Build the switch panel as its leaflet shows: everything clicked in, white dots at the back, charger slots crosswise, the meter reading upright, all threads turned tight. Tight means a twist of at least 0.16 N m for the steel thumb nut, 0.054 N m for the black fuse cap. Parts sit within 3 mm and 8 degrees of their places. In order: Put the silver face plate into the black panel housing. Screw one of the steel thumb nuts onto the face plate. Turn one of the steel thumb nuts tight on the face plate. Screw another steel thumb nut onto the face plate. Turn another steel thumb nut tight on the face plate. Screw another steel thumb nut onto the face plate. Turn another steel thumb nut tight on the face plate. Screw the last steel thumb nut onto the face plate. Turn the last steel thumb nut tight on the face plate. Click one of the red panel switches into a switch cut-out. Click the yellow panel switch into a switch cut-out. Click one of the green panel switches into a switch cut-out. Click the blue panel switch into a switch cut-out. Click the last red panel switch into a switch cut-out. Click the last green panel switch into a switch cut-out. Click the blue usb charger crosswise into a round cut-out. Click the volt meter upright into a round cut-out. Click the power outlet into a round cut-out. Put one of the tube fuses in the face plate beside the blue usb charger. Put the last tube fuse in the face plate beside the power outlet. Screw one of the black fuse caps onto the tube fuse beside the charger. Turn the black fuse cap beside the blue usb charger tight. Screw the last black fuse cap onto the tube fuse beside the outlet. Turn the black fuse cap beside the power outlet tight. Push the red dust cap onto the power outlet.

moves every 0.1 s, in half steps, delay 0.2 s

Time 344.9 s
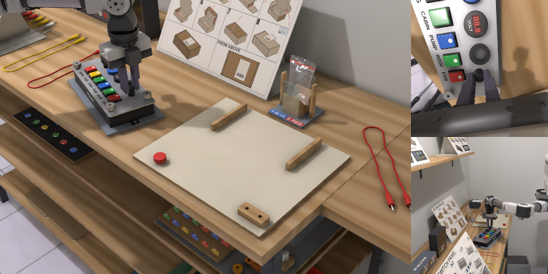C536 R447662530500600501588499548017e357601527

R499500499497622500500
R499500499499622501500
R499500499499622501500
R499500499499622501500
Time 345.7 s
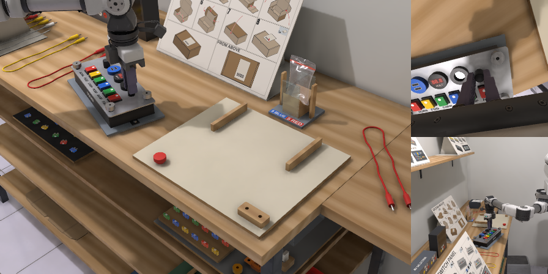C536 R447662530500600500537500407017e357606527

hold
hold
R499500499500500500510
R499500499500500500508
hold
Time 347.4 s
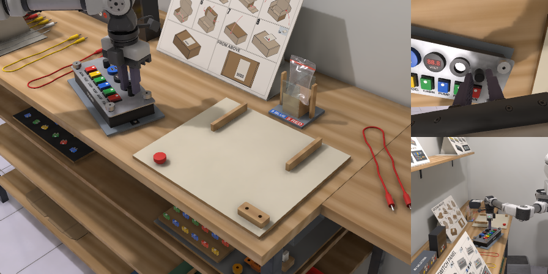C536 R447662530500600500587500451025e357605527

R500500500503382500500
R500500500503384500500e499492499
R500500500501384501500
R500500500500382500500
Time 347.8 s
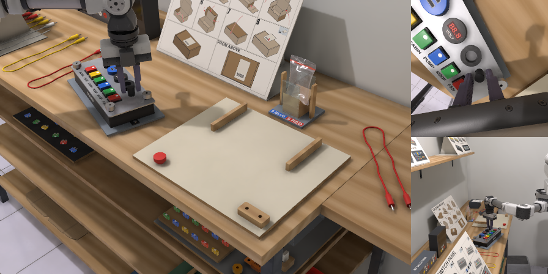C536 R447662530500600500595500530025e357602527

R500500500501382499500
R500500500503382500500
R500500500501384501500
R500498500500384500500e504488498
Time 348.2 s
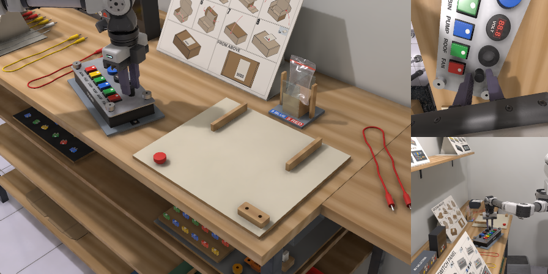C536 R447662530500600500544500590025e357600527

R500498500501382499500
R500500500501390499500
R500500500501428501500
R500500500500470500500
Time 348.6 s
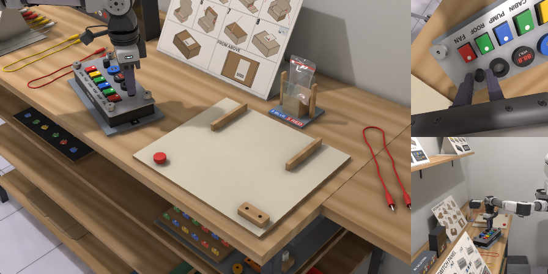C536 R447662530500600500465500594025e357597526

hold
hold
hold
R500500500500500500476
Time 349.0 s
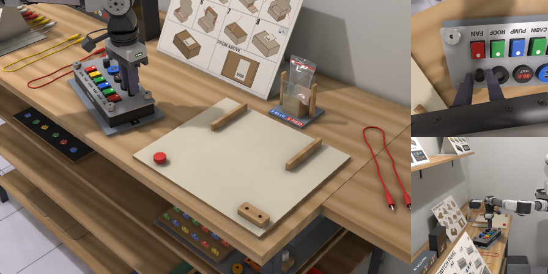C536 R447662530500600500437500578025e357596526

hold
hold
hold
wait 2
R500500500500524500500
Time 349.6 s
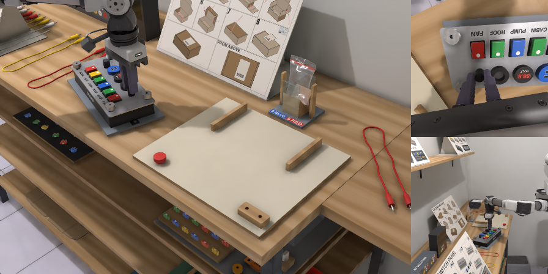C536 R447662530500600500437500578017e357596526

R500502500500568500500
R500502500500602500500
R500502500499614501500
R500502500499616501500
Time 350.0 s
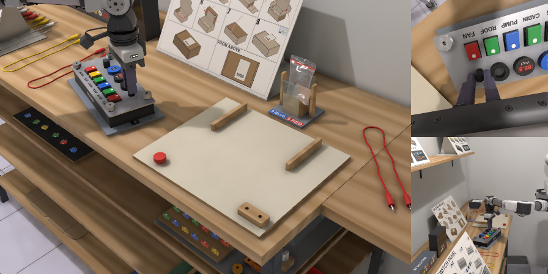C536 R447662530500600500462500593017e357596526

R500502500497616500500
R500502500497618500500
R500502500497618500500
R500502500499616499500
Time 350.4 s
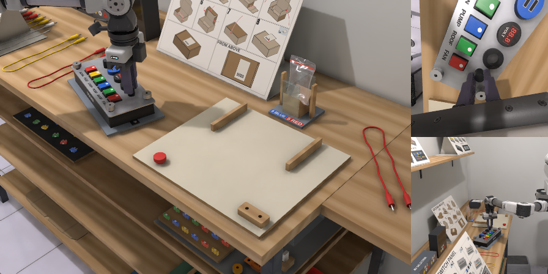C536 R447662530500600500540500592017e357599527

R499502499497616500500
R499502499499616501500
R499502499499616501500e503518503
R499502499497616500500
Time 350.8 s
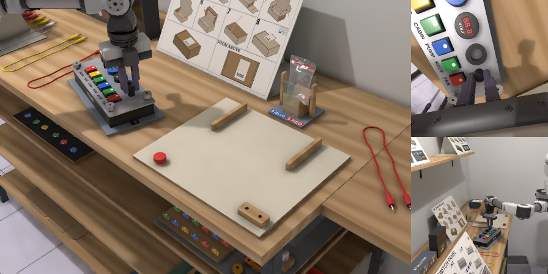C536 R447662530500600500594500534017e357602527

R499502499497618500500
R499502499499618501500
R499502499499616501500
R499502499499592501500
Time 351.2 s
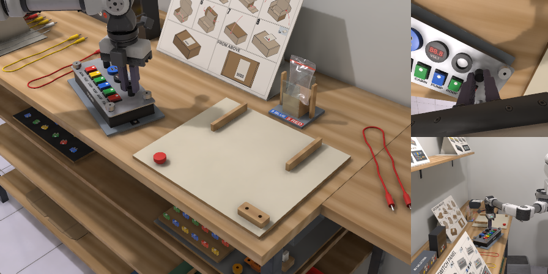C536 R447662530501600500589499455017e357605527

R500502500499550501500
hold
R500502500500504500500
hold
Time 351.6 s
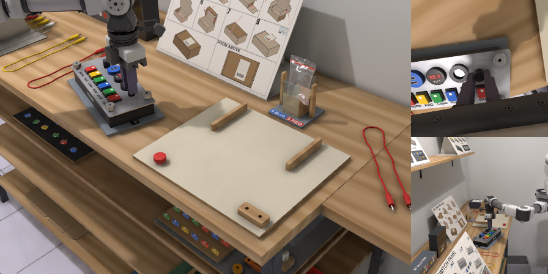C536 R446662530500600500556500417017e357606527

hold
R500502500500500500522
hold
hold
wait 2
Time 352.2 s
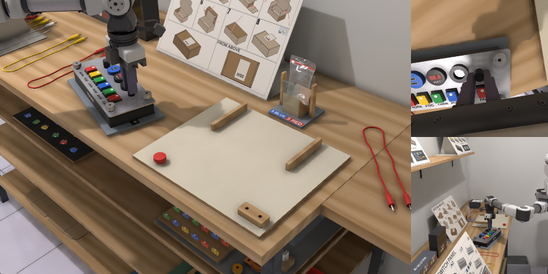C536 R446662530500600500555500417017e357606527

hold
R501496499
R503482494
R506468484500498500500
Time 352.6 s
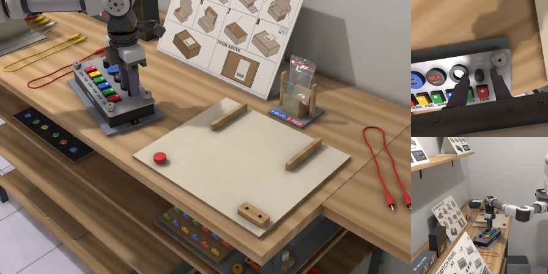C536 R446662530500600500555500417039e357606527

R519470452500490500500
R532480418500482500500
R542494389501474501500
R546502379500468500500
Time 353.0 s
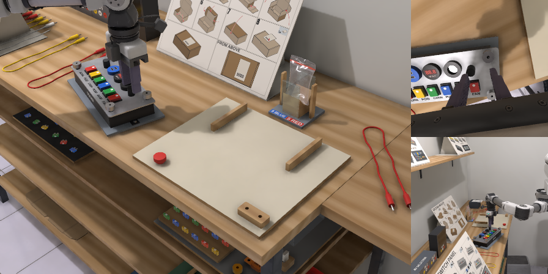C536 R449657523500600500559500419039e359604528

R548510373500464500500
R547514375500464500500
R547518378500466500500e607496511
R545520386500470500500
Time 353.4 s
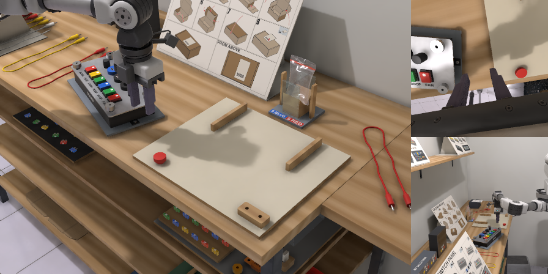C536 R458658499500600500575500434039e372600531

R533524414500478500500
R520524445499486499500
R507516474499492499500
hold
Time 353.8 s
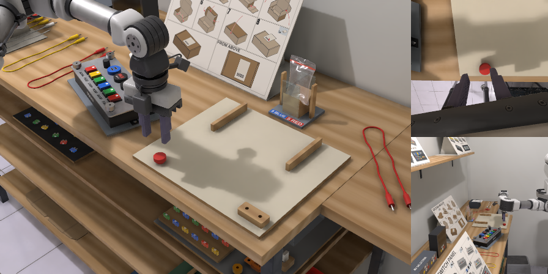C536 R466662479499600501586501449039e393599532

hold
R501500501
hold
hold
R500522500
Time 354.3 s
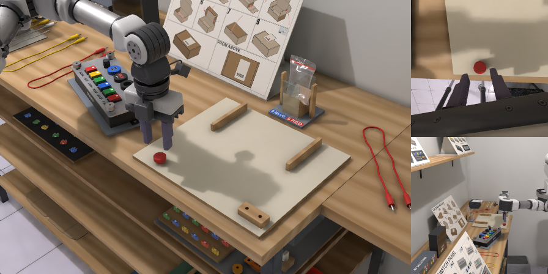C536 R467663477500600500587500451039e396600532

R500544500
R500550500
R500540500
R500522500
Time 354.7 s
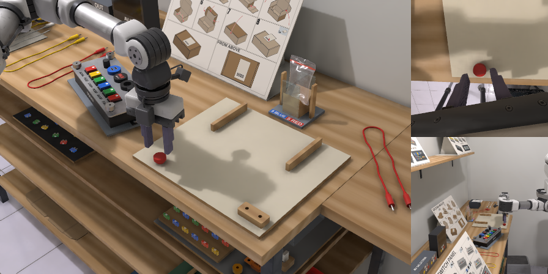C536 R467668477500600500587500451039e396602532

hold
hold
hold
R500500500500500500461
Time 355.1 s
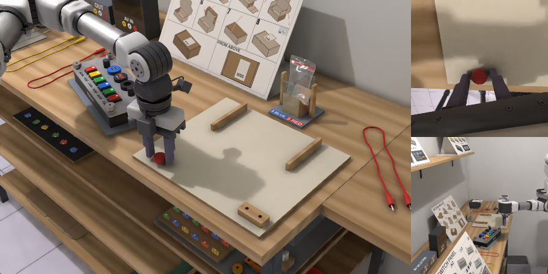C536 R467673477500600500587500451039e397604532

hold
hold
hold
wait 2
R500486500
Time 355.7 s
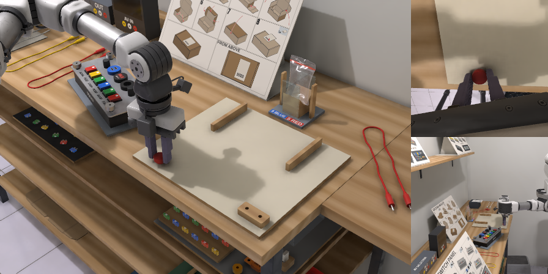C536 R467673477500600500587500451026e397604532

R500458500
R495436512500498500500
R489430530500494500500
R477438563500486500500
R463452596500478500500
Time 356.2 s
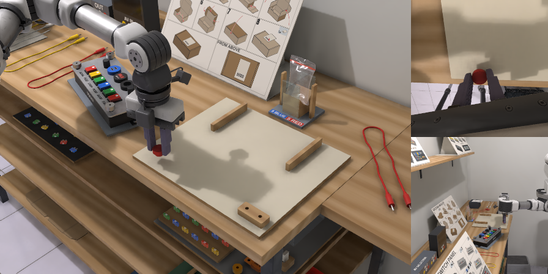C536 R466666478500600500587500451026e395601532

R454466621500472500500
R450480631500468500500
R449486632500466500500e404512483
R449490632501466501500e417508481
